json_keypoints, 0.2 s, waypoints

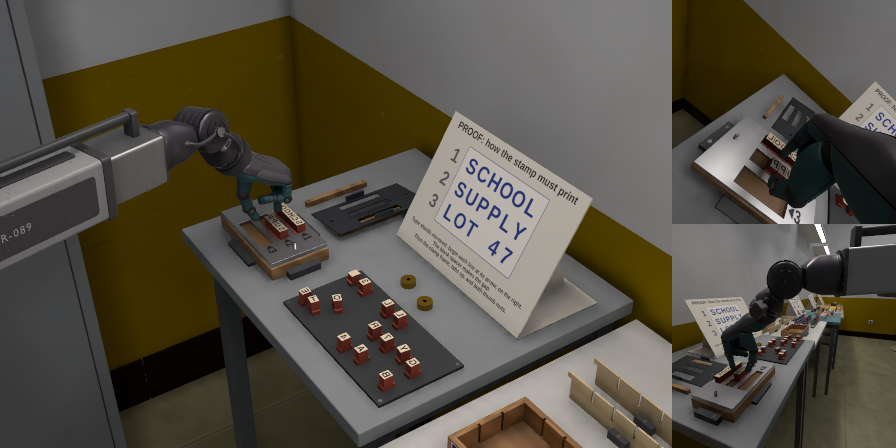R 660 285 70, -1 1 -100, 99 16 -1, 13, tips 15 25 122, 15 70 123, 6 36 87, -8 32 78, -19 32 70. Base. Camera 237 -1026 963, 32 76 -56, 91 -41 -4
{"arm": {"points": [660.6, 283.0, 189.8, 643.4, 282.0, 70.0, 675.7, 287.3, 69.8], "thumb": [14.8, 25.4, 122.3], "index": [15.0, 70.1, 123.1], "middle": [6.3, 36.2, 87.0], "ring": [-8.3, 31.8, 77.5], "little": [-18.6, 32.2, 70.2]}, "base": [0.0, 0.0, 0.000]}

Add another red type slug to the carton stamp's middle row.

{"arm": {"points": [670.1, 254.7, 193.5, 654.6, 253.9, 73.6, 683.8, 258.6, 73.5], "thumb": [14.8, 27.4, 122.3], "index": [14.9, 67.1, 123.1], "middle": [6.3, 36.1, 86.3], "ring": [-8.3, 31.6, 76.7], "little": [-17.9, 32.3, 70.3]}}
